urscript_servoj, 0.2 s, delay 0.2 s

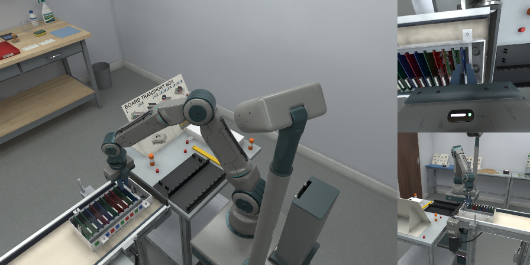R joints -10 28 26 100 -15 56 41, 500 251 156, 0 0 -100, 1 -100 0, 12. Torso joints 562. Base. Camera -246 622 1090, 51 -57 -65, -75 -67 -1
servoj([-0.1684, 0.4879, 0.4617, 1.7401, -0.2556, 0.9723, 0.7155])
rq_move(228)
set_torso([0.562])
set_base([0.000, 0.000, 0.0000])

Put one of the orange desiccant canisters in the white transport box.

servoj([0.0042, 0.4738, 0.4782, 1.7035, -0.2486, 1.0243, 0.5470])
rq_move(193)
set_base([0.000, 0.000, 0.0004])
